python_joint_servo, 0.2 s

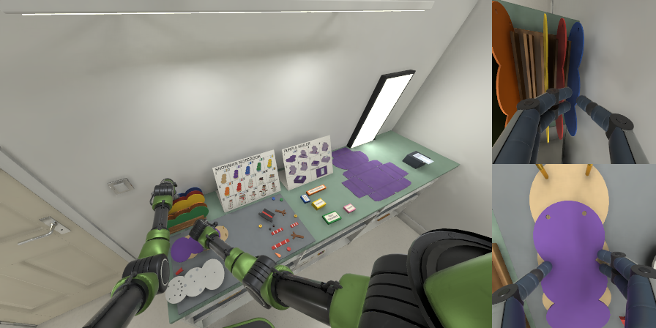R joints -38 25 51 -24 -43 -141, 559 115 888, -1 0 -100, -98 -21 1, 68, tips 0 -41 145, 12 42 146, -12 45 147. L joints 2 32 58 -13 -30 -159, 796 254 1022, 35 -1 -94, 91 23 34, 7, tips 0 12 146, 12 -11 147, -12 -12 147. Torso joints 807. Base. Camera 115 -17 1819, 72 -16 -68, -21 -98 0
right.servo_j([-0.664, 0.444, 0.899, -0.423, -0.747, -2.466])
right.gripper.move(0.068)
right.move_thumb(0.000, -0.041, 0.145)
right.move_index(0.012, 0.042, 0.146)
right.move_middle(-0.012, 0.045, 0.147)
left.servo_j([0.032, 0.555, 1.004, -0.231, -0.525, -2.773])
left.gripper.move(0.007)
left.move_thumb(0.000, 0.012, 0.146)
left.move_index(0.012, -0.011, 0.147)
left.move_middle(-0.012, -0.012, 0.147)
torso.move(0.807)
base.move(0.000, 0.000, 0.000)

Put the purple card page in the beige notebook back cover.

right.servo_j([-0.663, 0.429, 0.935, -0.413, -0.766, -2.480])
right.gripper.move(0.053)
right.move_thumb(0.000, -0.027, 0.144)
right.move_index(0.012, 0.030, 0.146)
right.move_middle(-0.012, 0.031, 0.146)
left.servo_j([0.032, 0.556, 1.003, -0.230, -0.526, -2.773])
left.move_thumb(0.000, 0.013, 0.146)
